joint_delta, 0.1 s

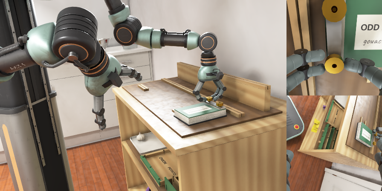R joints -16 9 119 55 -102 -57, 299 -101 210, -11 71 -70, 35 69 64, 126, tips 0 -75 146, 12 74 147, -12 74 147. L joints 7 19 75 19 -83 34, 445 377 49, -1 0 -100, -78 -63 1, 25, tips 0 22 129, 12 -21 131, -12 -20 130. Torso joints 899. Base. Camera 594 -640 390, -38 88 -28, 93 36 -10

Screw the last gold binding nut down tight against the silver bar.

L496501505500503782499t500500500i500501500m500500500 B500500500
